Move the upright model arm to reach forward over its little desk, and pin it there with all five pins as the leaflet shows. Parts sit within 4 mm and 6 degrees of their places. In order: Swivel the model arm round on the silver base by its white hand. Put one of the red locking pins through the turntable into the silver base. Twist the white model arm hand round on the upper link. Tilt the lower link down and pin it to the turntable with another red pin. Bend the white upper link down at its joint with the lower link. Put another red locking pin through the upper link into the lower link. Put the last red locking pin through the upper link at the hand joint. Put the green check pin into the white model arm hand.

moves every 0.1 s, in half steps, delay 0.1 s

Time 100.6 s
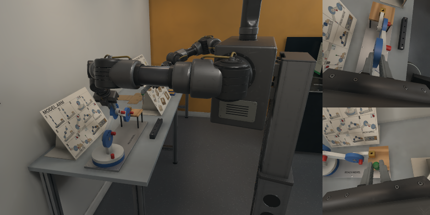C521 R467606590427568501502500600016e574538617 L437607530512582556598500480016e461538437

R401502476
R427514482501498502500
R456516489
R482512495
R496504501
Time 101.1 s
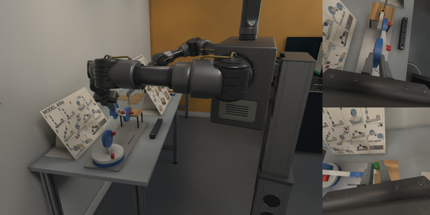C521 R447607586427568500500500600016e554539608 L437607530512582556598500480016e461538437

hold
hold
hold
R501502497
R502506496
R502508496
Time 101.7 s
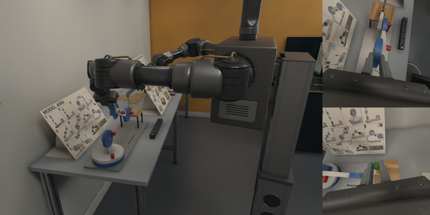C521 R447608586427568500500500600016e554540608 L437607530512582556598500480016e461538437

R502510499e496496498
R502510499e497498499
R501508497 Le499492498
R502510499
R500510500
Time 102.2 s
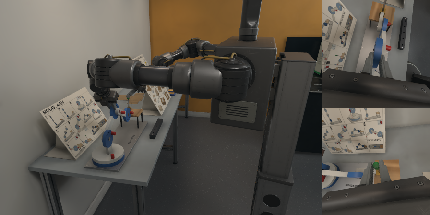C521 R447611586427568500500500600016e553541607 L437607530512582556598500480016e461538437

R502514499
R501510497
R502510499
R502510499
R502510499
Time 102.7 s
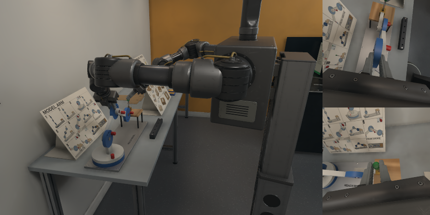C521 R447614586427568500500500600016e553542607 L437607530512582556598500480016e461537437

R501510497
R501510497
R502510499
R502510499
R500510500
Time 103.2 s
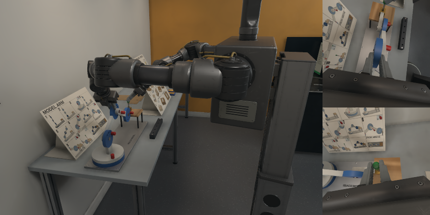C521 R447617586427568500500500600016e552544607 L437607530512582556598500480016e461537437

R499510498
R501510497
R502512499
R502510499
R502510499
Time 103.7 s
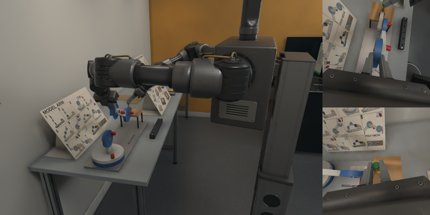C521 R447620586427568500500500600016e552546606 L437607530512582556598500480016e461537437

R502510499
R502510499
R501510497
R501510497
R502512499
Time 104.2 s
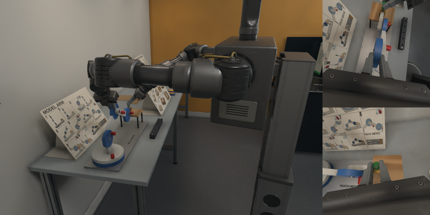C521 R447623586427568500500500600016e552548606 L437607530512582556598500480016e461537437

R502510499
R502510499
R502506499
R502504499
hold
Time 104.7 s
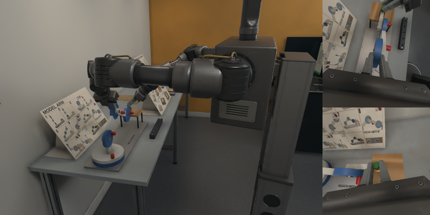C521 R447626586427568500500500600016e551550605 L437607530512582556598500480016e461537437

hold
L502498499
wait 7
R499498498500498500518 L502498499500500500518
hold
R500498500500500500500
L499500498
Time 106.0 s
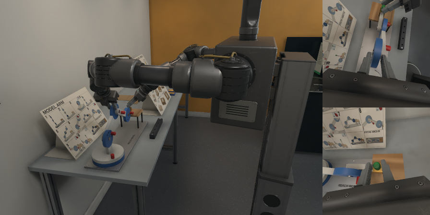C521 R447626585427568499499500600033e551550605 L437607530512582556598500480033e461537437

R503498501 L499498498
R512490499 L499488491
R524480500500500500520 L501474480500500500515
R543464499 L502456464
R561452497500500500526 L508442451500500500524
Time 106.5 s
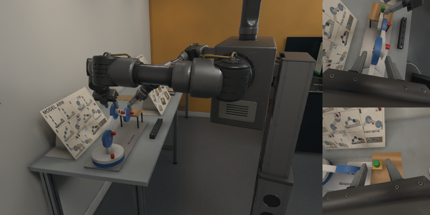C521 R451623586427568500500500600054e554549607 L437604527512582556598500480049e460536435

R574446495 L514432439
R577446496500500500512 L524436435500500500517
R574450495 L529440436
R566458494 L531452442
R550472495 L526466456
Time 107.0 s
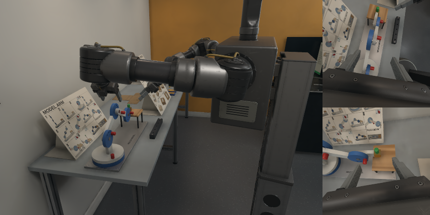C521 R469610585427568500500500600080e569541615 L442588512511582557598501480080e457527416

R532482497 L519480470
R514492500 L510492486
hold
hold
hold
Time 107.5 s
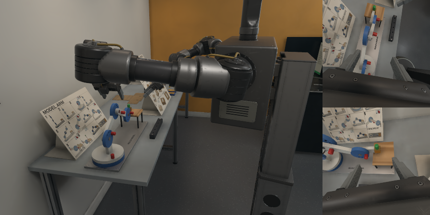C521 R475607584427568500500500600080e576539618 L445585506511582556598500480080e457524408

hold
hold
hold
hold
R497500499
Re494492502
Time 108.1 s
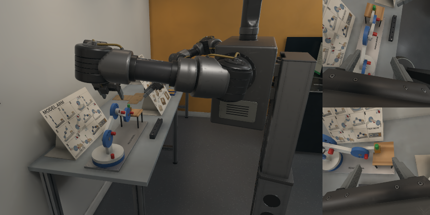C521 R475607584427568500500500600080e576539618 L445585506512582556598500480080e457524408

hold
hold
hold
hold
hold
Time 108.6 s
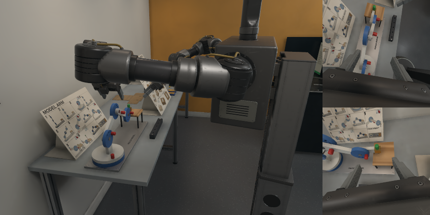C521 R475607584427568500500500600080e575538618 L445585506512582556598500480080e457524408

hold
hold
hold
hold
hold
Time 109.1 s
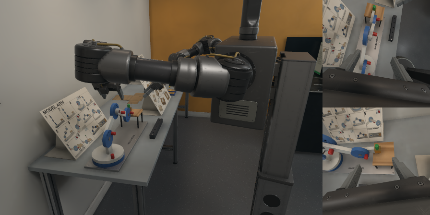C521 R475607584427568500500500600080e575538618 L445585506512582556598500480080e457524408

done
